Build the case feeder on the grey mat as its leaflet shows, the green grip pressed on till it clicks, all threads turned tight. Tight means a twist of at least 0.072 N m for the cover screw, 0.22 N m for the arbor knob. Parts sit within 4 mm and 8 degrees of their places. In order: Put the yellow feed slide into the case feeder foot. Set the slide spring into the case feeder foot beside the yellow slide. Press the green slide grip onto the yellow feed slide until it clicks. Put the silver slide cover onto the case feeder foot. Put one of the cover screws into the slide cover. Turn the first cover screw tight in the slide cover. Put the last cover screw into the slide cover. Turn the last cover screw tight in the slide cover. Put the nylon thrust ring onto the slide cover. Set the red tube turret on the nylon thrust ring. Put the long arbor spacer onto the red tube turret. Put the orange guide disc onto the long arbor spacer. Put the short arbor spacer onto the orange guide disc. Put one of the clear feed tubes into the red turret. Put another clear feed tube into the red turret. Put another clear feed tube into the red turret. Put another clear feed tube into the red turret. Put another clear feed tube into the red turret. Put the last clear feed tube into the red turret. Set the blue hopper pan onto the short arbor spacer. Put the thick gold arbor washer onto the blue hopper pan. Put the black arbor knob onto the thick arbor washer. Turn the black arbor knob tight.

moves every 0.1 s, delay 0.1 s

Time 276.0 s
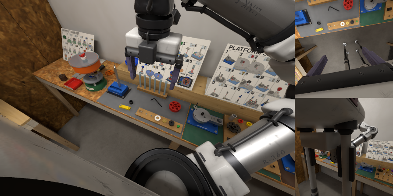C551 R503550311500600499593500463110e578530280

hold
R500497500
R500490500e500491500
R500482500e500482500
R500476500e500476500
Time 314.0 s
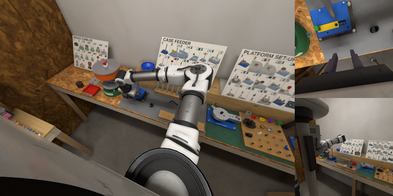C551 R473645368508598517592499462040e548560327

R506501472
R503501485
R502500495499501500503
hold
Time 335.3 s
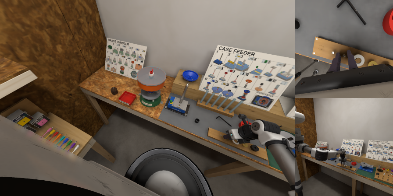C551 R619659310499598520600500506021e589585215

hold
hold
R500500500500500501494
hold
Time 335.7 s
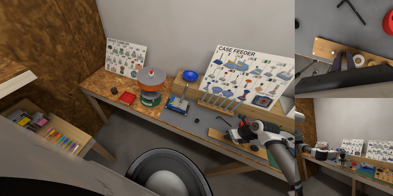C551 R619659310499598520600500506009e589585215

R500500500500500500497
hold
hold
hold
R498489501500499500500
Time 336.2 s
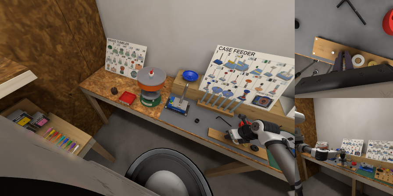C551 R619659310499598520600500506008e589585215

R495478504500497500500e502484500
R485474513500490500500
R473478524500483500500
R463483532499477500500
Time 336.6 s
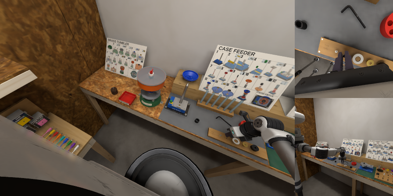C550 R616652312498598520599500512008e590580216

R459486535499474500500e510493529
R457487536500473500500e509495531
R457488536500473500500e508497533
R457491536500473500500e508497538
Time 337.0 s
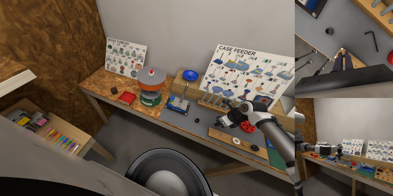C551 R600645325491598517589500546008e594578227

R457497536500472500500e506499542
R457500536500472500500e504503545
R457502536500473500500e502502546
R457507535500473500500e499506550
